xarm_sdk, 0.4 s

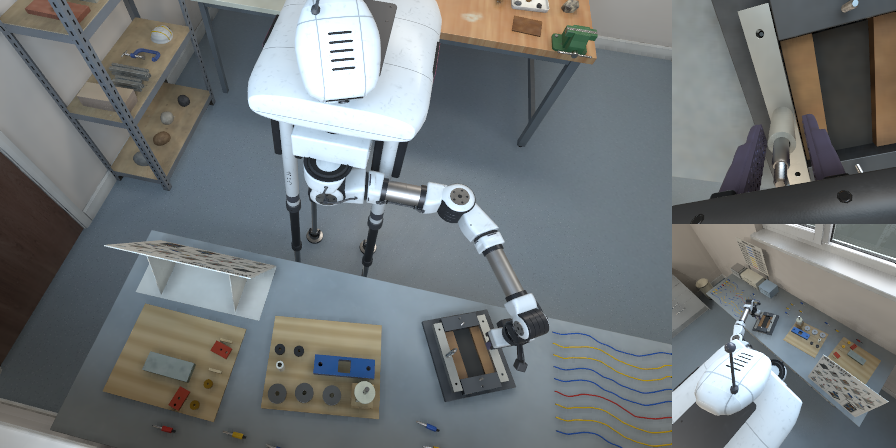R 511 578 80, 0 0 -100, 39 -92 0, 34. Base. Camera 888 141 1284, -48 -8 -87, -22 98 3
arm.set_servo_cartesian([511.3, 578.0, 80.3, -180.0, 0.3, 23.1])
arm.set_gripper_position(265)
base.move(0.0, 0.0, 0.0)

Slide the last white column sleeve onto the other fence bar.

arm.set_servo_cartesian([511.5, 575.3, 132.8, -180.1, 0.3, 23.0])
